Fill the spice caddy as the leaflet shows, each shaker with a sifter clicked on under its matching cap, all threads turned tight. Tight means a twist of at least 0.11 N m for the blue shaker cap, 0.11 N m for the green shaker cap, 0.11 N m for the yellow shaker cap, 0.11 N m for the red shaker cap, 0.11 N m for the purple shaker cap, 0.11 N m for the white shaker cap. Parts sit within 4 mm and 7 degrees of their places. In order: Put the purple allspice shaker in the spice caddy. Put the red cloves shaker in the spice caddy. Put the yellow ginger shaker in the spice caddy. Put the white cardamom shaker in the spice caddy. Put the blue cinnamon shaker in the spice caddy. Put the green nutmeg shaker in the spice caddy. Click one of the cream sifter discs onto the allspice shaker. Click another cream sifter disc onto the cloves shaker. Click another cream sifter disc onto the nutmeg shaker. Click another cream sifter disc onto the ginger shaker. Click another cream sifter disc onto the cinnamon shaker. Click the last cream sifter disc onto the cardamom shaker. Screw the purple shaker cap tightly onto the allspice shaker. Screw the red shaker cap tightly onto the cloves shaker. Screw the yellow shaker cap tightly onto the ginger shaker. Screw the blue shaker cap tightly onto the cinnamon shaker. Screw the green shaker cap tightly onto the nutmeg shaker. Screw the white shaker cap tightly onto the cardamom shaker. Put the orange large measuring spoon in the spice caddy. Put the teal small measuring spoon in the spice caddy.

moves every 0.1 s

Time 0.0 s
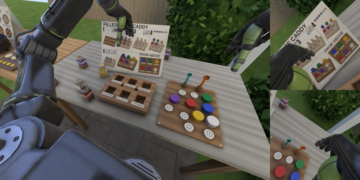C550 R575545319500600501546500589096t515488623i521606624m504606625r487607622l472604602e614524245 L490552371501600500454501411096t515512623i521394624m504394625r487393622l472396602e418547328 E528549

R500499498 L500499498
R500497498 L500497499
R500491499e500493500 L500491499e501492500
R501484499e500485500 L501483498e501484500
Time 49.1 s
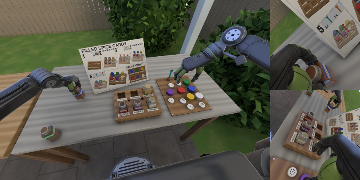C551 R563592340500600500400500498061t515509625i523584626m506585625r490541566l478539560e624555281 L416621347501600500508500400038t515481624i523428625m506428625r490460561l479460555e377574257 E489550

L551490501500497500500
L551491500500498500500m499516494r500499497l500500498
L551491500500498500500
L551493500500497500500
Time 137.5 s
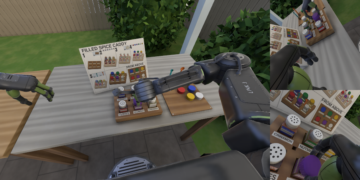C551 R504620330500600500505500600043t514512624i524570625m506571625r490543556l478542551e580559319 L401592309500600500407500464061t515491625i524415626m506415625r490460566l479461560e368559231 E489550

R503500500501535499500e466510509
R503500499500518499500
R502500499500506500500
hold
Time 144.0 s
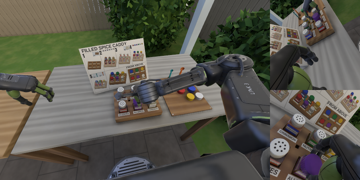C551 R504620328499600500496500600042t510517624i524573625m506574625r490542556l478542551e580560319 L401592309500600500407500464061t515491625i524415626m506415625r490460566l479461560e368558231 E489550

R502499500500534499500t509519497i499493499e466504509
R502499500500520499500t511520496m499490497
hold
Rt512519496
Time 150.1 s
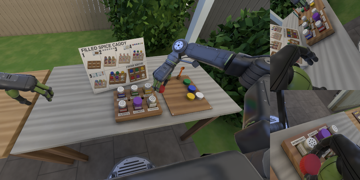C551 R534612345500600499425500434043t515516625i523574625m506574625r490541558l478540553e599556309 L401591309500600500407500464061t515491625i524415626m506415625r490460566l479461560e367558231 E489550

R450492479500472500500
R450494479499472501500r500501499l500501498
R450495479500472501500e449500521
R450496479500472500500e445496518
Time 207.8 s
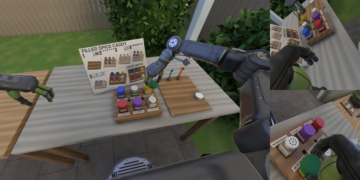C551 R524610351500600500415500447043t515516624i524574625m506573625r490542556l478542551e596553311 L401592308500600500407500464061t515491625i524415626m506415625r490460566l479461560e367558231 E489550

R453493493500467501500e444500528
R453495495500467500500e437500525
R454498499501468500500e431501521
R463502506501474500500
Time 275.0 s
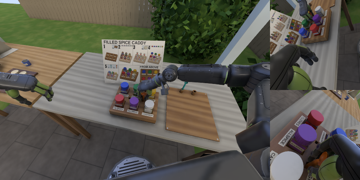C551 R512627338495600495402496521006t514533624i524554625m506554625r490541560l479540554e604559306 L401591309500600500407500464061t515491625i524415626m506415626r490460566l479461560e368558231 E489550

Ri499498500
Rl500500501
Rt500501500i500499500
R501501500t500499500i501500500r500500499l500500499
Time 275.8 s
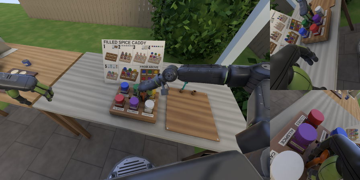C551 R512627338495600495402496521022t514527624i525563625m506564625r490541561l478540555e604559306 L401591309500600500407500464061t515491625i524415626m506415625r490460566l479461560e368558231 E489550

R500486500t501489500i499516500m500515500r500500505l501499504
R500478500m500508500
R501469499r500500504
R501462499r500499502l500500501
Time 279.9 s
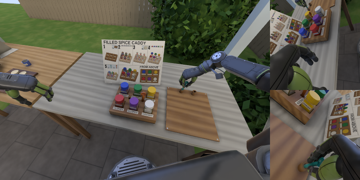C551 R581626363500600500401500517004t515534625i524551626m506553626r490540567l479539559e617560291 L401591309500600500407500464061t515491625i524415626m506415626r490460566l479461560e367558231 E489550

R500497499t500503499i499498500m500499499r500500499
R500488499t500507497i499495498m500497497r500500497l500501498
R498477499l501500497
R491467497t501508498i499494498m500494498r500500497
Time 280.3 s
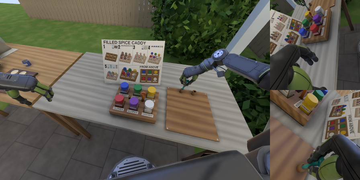C551 R581622363500600500401500517002t515535624i524550625m506553625r490540564l479539558e618559290 L401591309500600500407500464061t515491625i524415626m506415626r490460566l479461560e367558231 E489550

R481462495i499496499r500500497l501501498
R467467492r500500497l500500498
R456475489r500500497l500500498e498490503 Le500501501
R450481488r500500497l500500498e495490506
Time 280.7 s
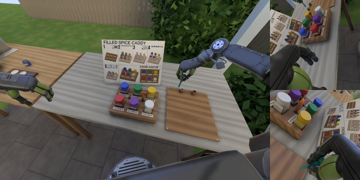C551 R568609360500600500401500517001t515535625i524549625m507553626r490540561l479539555e618555290 L401591309500600500407500464061t515491625i524415626m506415625r490460566l479461560e367558231 E489550

R448483488
R448485488
R449485488500500500500i499497499r500501499l500501499
R449488487
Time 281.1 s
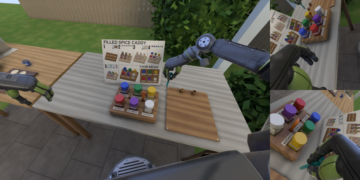C551 R546602355501600500401501517001t515535625i524549625m507553626r490540559l479540553e615552294 L401591309500600500407500464061t515491625i524415626m506415625r490460566l479461560e367558231 E489550

R448489487e483490518
R448491488r499501499l500501499 Le500499501
R448492487
R448494487
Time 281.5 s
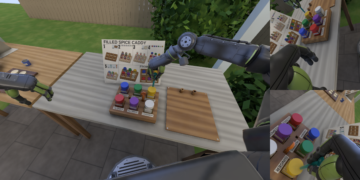C551 R523598350501600500401501516001t515535625i524550625m507553626r490541558l478541552e607547303 L401591309500600500407500464061t515491625i524415626m506415626r490460566l479461560e367558231 E489550

R448499487
R448502488
R450508488
R457520489
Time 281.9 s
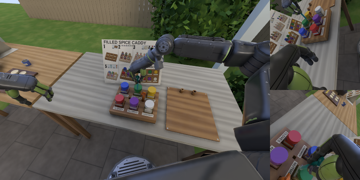C551 R501600345501600499401501516001t515535625i524550625m507553626r490541558l478541552e593546312 L401591309500600500407500464061t515491625i524415626m506415625r490460566l479461560e368558231 E489550

R467529491e472507515
R483531494e483510509
R496527497e493511504
R502516499
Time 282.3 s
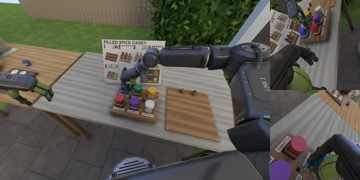C551 R491612342501600499401501516001t515535625i524550625m507553626r490541558l478541552e586550316 L401591309500600500407500464061t515491625i524415626m506415625r490460566l479461560e368558231 E489550

hold
hold
hold
R500502499502505500500
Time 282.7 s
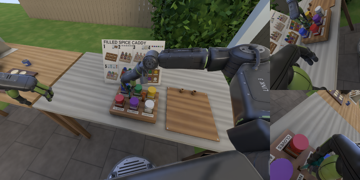C551 R491614342500600499401500516001t515535625i524550625m507553626r490541558l478541552e585550317 L401591309500600500407500464061t515491625i524415626m506415626r490460566l479461560e368558231 E489550

R500506499503509501500
R500507499
R501507499
R502508499
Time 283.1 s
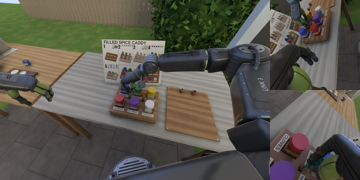C551 R491617342500600502403499524001t515535625i524550625m507553626r490541558l478541552e586550317 L401591309500600500407500464061t515491625i524415626m506415625r490460566l479461560e368558231 E489550

R501508499i499497499m499494497r500501499
R501508499
R501507499
R501504500
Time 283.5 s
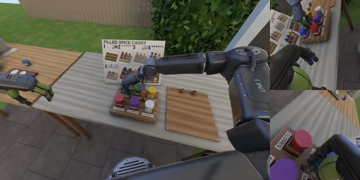C551 R491621342500600502403499524000t516536624i524550626m506552626r490542557l478541552e585552317 L401591309500600500407500464061t515491625i524415626m506415625r490460566l479461560e368558231 E489550

hold
R501499499
hold
R501500499
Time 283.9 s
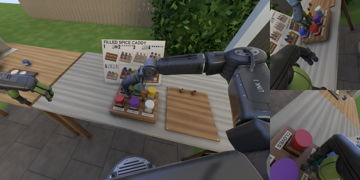C551 R491621342500600502403499524000t516536624i524550626m506552626r490542557l478541552e585553317 L401591309500600500407500464061t515491625i524415626m506415626r490460566l479461560e368558231 E489550

R501503499500496500500t500506498i499498499m499496497r500500501
R501507499500491500500m499496498l501499501
R501509499500488501500t500505499m500497498r500500502l501499502
R501508499500488501500t500504499
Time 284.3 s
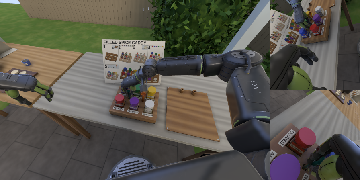C551 R491624342499600502401499513000t516536624i524550625m506552625r490542558l479541553e585556317 L401591309500600500407500464061t515491625i524415626m506415626r490460566l479461560e368558231 E489550

R501505499500493500500r500499502l500500502
Ri499499500m500497499r500499502
Rm500498499l500499501
Rl501499501
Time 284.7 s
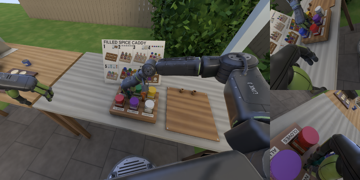C551 R491625342499600502400499507002t516535625i524551626m506552625r490541561l478540555e584557317 L401591309500600500407500464061t515491625i524415626m506415626r490460566l479461560e368558231 E489550

Rt500503499l500500501
R502501499t500501500i500499500m500499500l500501500
R502502499t500499500i500501500m500501500
Rt500497500i500504500m500503500
R502501499t500495500i501507501m500506500
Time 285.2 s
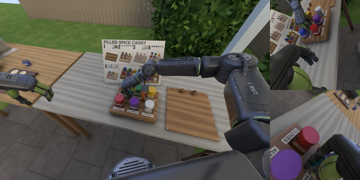C551 R491625342499600502400499507004t516533625i523549625m507553625r490541561l478541555e584558317 L401591309500600500407500464061t515491625i524415626m506415625r490460566l479461560e368558231 E489550

R502497499t500484499i501520499m500520500r500500502l500500501
R502492499t500482499i501531498m500523500l501499503
R501482500t499489500i500523499m500517500r500500503e500488501
R501473500t499497500i500511499m500506500l501499503
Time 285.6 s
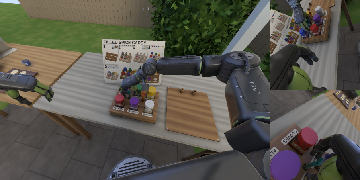C551 R491622342499600502400499507044t516517624i524575625m507575625r490541563l479540558e584555317 L401591309500600500407500464061t515491625i524415626m506415626r490460566l479461560e368558231 E489550

R501465499r500500502
R503461497t500502500i500498500
R516468492r500499501
R530479485
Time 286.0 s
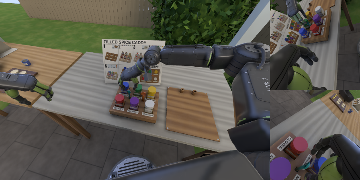C551 R494608341499600502400499507043t515518624i524576625m507575625r490541565l479539559e589548315 L401591308500600500407500464061t515491625i524415626m506415625r490460566l479461560e368558231 E489550

R540484480e537492478
R545485478
R546487477
R545488477
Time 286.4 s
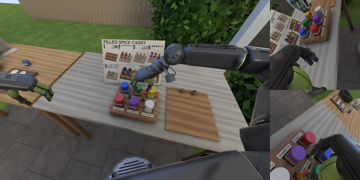C551 R511601332499600502400499507042t515518624i524576625m507575625r490540566l479539559e606547304 L401591309500600500407500464061t515491625i524415626m506415626r490460566l479461560e367558231 E489550

R545488478
R545489478
R545490478
R543491479
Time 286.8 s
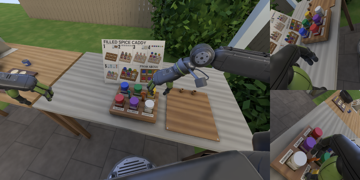C551 R530597323499600502400499507042t515518624i524576625m507575625r490540566l479539559e621549286 L401591309500600500407500464061t515491625i524415626m506415625r490460566l479461560e367558231 E489550

R535494483
R525498487
R513499493
R504499498
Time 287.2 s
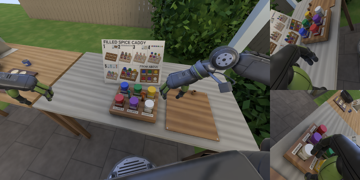C551 R541596318499600502400499507042t515518624i524576625m507575625r490540566l479539559e627551275 L401591309500600500407500464061t515491625i524415626m506415625r490460566l479461560e367558232 E489550

hold
hold
R489500505
R477500511500501500500e486490527
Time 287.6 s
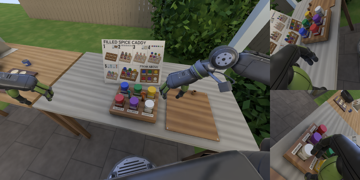C551 R540596319499600502400499507042t515518624i524576625m507575625r490540566l479539559e626551277 L401591309500600500407500464061t515491625i524415626m506415626r490460566l479461560e367558232 E489550

R465503517499503500500e479488538
R457506520500505500500
R453509521500505500500
R453510522500505500500
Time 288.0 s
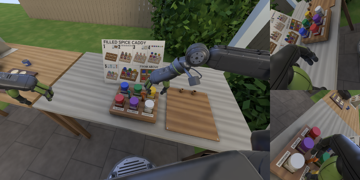C551 R523598327500600501401500513042t515518624i524576625m507575625r490540566l479539559e615547294 L401591309500600500407500464061t515491625i524415626m506415625r490460566l479461560e367558231 E489550

R454511522500506500500
R454511522500506500500
R455511521500505500500e458497532
R458511520500505500500e459498527
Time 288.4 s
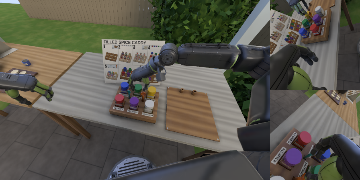C551 R503604337501600499402501520042t515518624i524576625m507575625r490540566l479539559e597546310 L401591309500600500407500464061t515491625i524415626m506415626r490460566l479461560e368558231 E489550

R466511516501504501500e465500520
R476510511501503501500e476505513
R488505506e486503507
Re494503503
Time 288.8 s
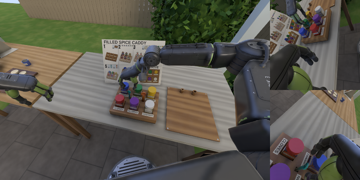C551 R491608342500600500403501524042t515518624i524576625m507575625r490540566l479539559e587546316 L401591308500600500407500464061t515491625i524415626m506415625r490460566l479461560e368558231 E489550

hold
hold
R501500499
hold
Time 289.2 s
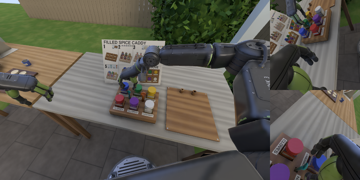C551 R491608342500600500403500525042t515518624i524576625m507575625r490540566l479539559e586547316 L401591309500600500407500464061t515491625i524415626m506415625r490460566l479461560e368558231 E489550

R501506499t500505500i500495500m500495500
R502516499
R503524499t500505500i500495500m500495500
R502527500t500504500i500495500m500495500e497512502
